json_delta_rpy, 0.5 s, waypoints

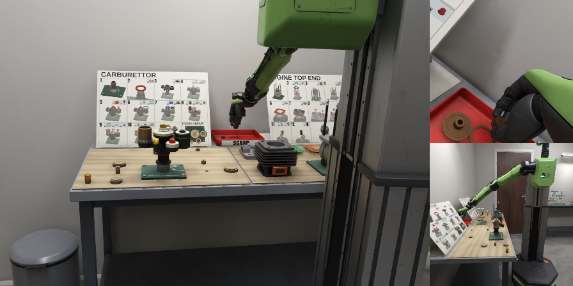R 102 -815 63, 9 -19 -98, 28 -94 20, 11, tips 15 34 124, 23 60 125, 6 60 125, -10 42 59. Base. Camera 220 719 414, -2 -96 -27, -100 1 4

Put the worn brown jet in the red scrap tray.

{"arm": {"position": {"x": 0.1, "y": -0.5, "z": -40.8}, "rotation": {"roll": 0.4, "pitch": 0.2, "yaw": -0.1}, "grip": 0.00, "thumb": {"thumb_x": 0.3, "thumb_y": 3.3, "thumb_z": -0.9}, "index": {"index_x": 0.0, "index_y": -3.2, "index_z": -1.5}, "middle": {"middle_x": 0.0, "middle_y": -1.4, "middle_z": -0.5}, "ring": {"ring_x": 0.0, "ring_y": 0.0, "ring_z": 0.1}}}
